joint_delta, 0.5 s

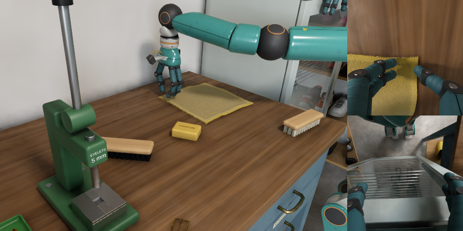R joints 169 43 -99 101 -33 82 171, 301 39 1163, 0 0 -100, 0 100 0, 126, tips 0 -75 146, 12 74 147, -12 74 147. L joints 86 67 -35 35 -113 99 -22, 585 576 915, 2 2 -100, 100 -9 2, 29, tips 0 24 146, 12 -22 147, -12 -22 147. Torso joints 420. Camera -63 1201 1293, 62 -63 -46, -70 -71 3

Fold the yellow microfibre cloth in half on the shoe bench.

R500499500498500500500500 L491487496480501480494499t500500500i500500500m500500500
